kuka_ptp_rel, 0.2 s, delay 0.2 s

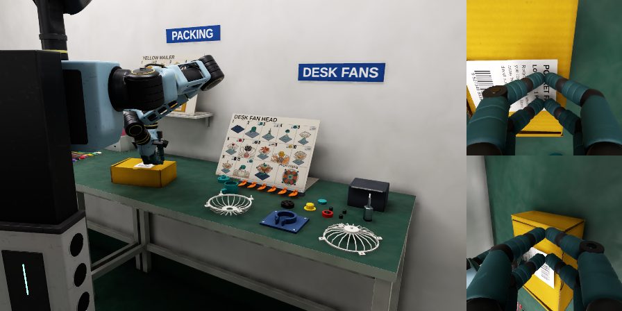R joints 104 30 -131 135 36 -81 -52, 424 -129 119, 67 -12 -74, -73 10 -68, 0, tips 19 -5 132, 19 8 132, -19 8 131, -19 -6 131. L joints 81 -14 -96 33 88 -80 -140, 548 -62 89, 0 0 -100, 99 -14 1, 0, tips 19 7 130, 19 -7 130, -19 -7 130, -19 7 130. Torso joints 720. Base. Camera -813 -584 455, 96 12 -24, 13 -99 0

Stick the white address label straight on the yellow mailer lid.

R: PTP_REL {A1 -3.04, A2 -0.60, A3 0.06, A4 -2.05, A5 -2.45, A6 0.39, A7 0.37}
R: SET_index({index_x 0.0, index_y -3.3, index_z -2.0})
R: SET_middle({middle_x 0.0, middle_y -2.4, middle_z -0.8})
R: SET_ring({ring_x 0.0, ring_y 3.7, ring_z -1.6})
L: PTP_REL {A1 0.53, A2 2.77, A3 -0.09, A4 5.55, A5 -0.22, A6 -0.12, A7 2.78}
L: GRIP(2.4)
